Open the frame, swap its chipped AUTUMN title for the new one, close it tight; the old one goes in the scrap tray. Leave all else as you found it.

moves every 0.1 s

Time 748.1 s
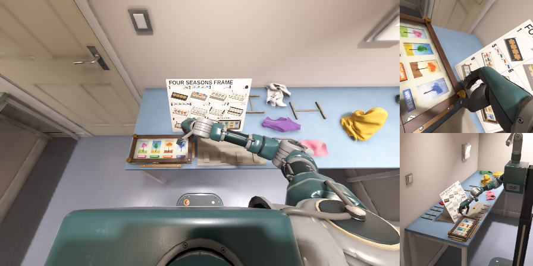C562 R484660336501600500441501581029t515525625i524569625m507569625r490540566l478539559e576608287 E500562

hold
hold
R507500499500496500500t500497500i500502500m500503500
R516500498500491500500
R530500497500484500500
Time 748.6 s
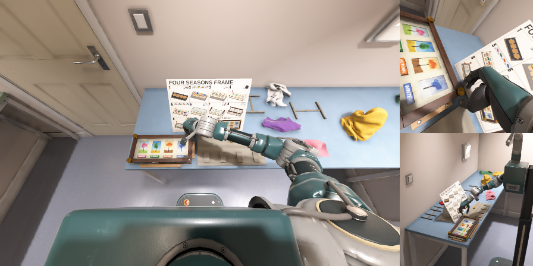C562 R488660336501600500436501577032t515523625i524570625m507571625r490540566l478539559e580606287 E500562

R540500495500478500500
R548500495500475500500
R551500495499473500500
R550499496499474500500e533455498
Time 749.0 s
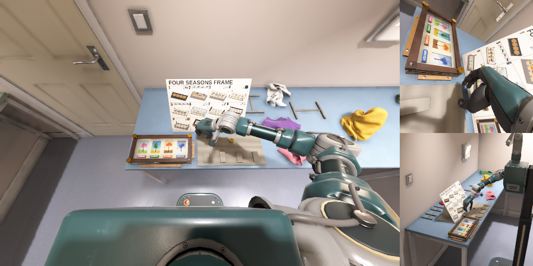C562 R507661334501600500413501549034t515522625i524571625m507572625r490540566l478539559e597590285 E500562

R548499497500475501500
R548499497500475500500
R548499496500475500500
R547499496499475501500
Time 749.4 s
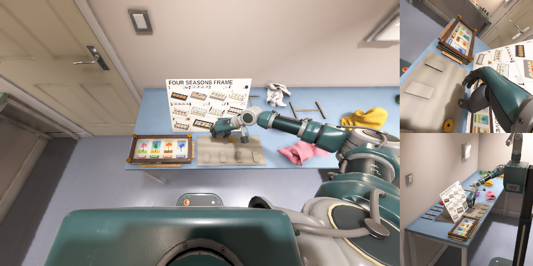C562 R526660333501600500402501519034t515522625i524571625m507572625r490540566l478539559e606579281 E500562

R545499496499476500500
R536502497500480500500
R523506498500486500500
R512510498499493499500
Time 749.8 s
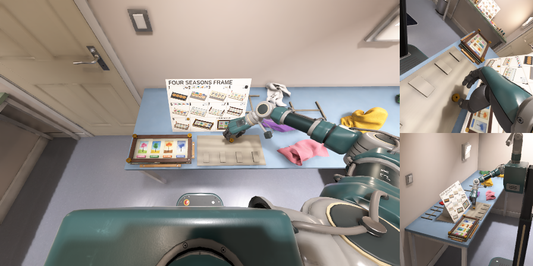C562 R544661332499600500401499485034t515522625i524571625m507572625r490540566l478539559e608578278 E500562

R504513499499497499500
R500512499
R499507499
hold
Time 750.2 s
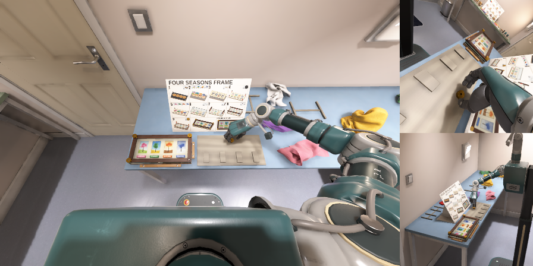C562 R545666332499600499402499482034t515522625i524571625m507572625r490540566l478539559e606581279 E500562

hold
hold
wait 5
R498505501501501500500
R497511503
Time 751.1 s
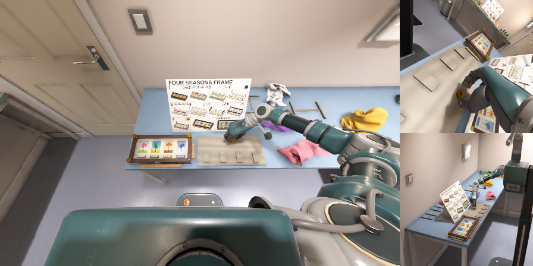C562 R545667332500600500401500483034t515522625i524571625m507572625r490540566l478539559e606581279 E500562

R497512502
R497511500e495504505
R498510499
R499508499
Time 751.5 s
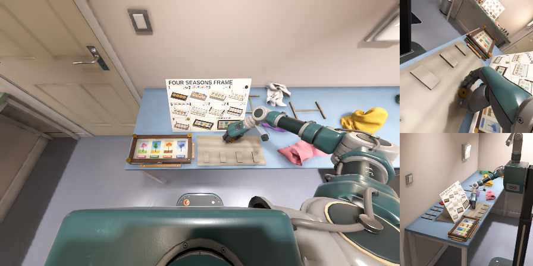C562 R544672333500600500401500483034t515522625i524571625m507572625r490540566l478539559e604583280 E500562

R499505499
hold
hold
R500500499t500504500i500497500m500498500
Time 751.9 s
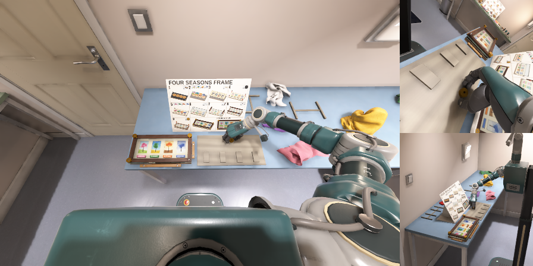C562 R544673333500600500401500483034t515522625i524571625m507572625r490540566l478539559e604584281 E500562

R500499499t500507500i500495500m500495500
Ri500495500
Rt500506500i500494500m500495500
Rt500505500m500495500
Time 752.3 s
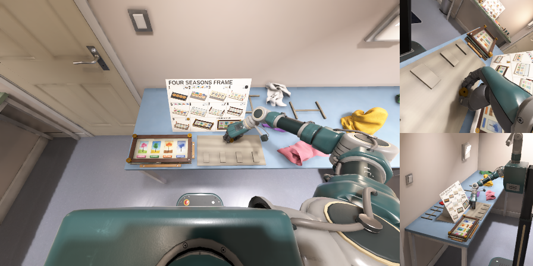C562 R545673333500600500401500483021t515528625i524564626m507566625r490540566l478539559e604584281 E500562

Rt500501499i500499500m499500500
Rt500506498i499497499m500498499r500500499
R499498499t501511496i499495498m500497498r500500497l501500498
R499493499t501511497m500496498
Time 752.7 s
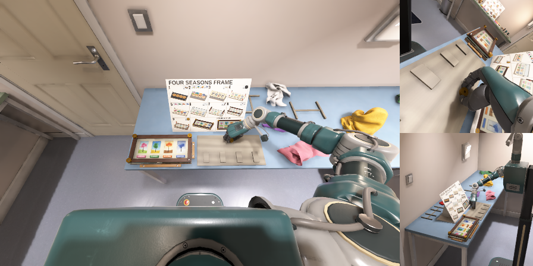C562 R544672333500600500401500483018t515531624i524563625m507565624r490540564l479539558e604584280 E500562

R499485499t501507498m500497499r500500497l501500497
R498475499r500500497
R496468497500501500500r500500497l500500498
R487471492500508500500r500500497l500500498
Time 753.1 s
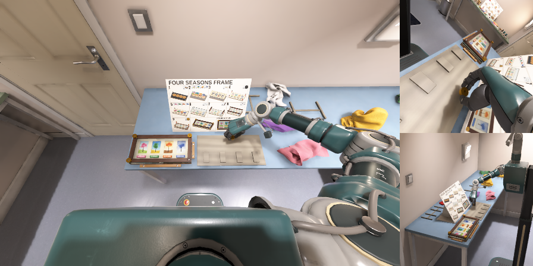C562 R543661333500600501401500485018t515531624i524563625m507564624r490540561l479539555e607579279 E500562

R477481487500516500500
R470489483500522500500r500500497l500501498e508491492
R465495481500525500500
R463497480500525500500t501508498m499496499r500501498l500501498
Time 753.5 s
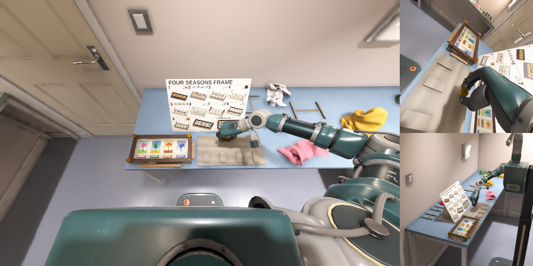C562 R530657326501600501402501518018t515531624i524563625m507564624r491540558l479540553e610575276 E500562

R463497480500524501500t501509498i499495499l500501498e499513492
R464496480500524501500t501511497m500495498e496526487
R464497479500525501500i499494498m500495498r499501499l500501499e490538483
R461497479500528501500e482548481
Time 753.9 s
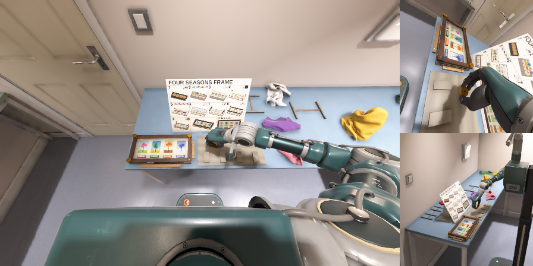C562 R515656317500600500415500552017t515531624i524563625m506564624r490541557l478542551e608586271 E500562

R458497479500531500500r499501499
R455496478501533500500
R453496478501534500500
R455497478500532500500r500502499
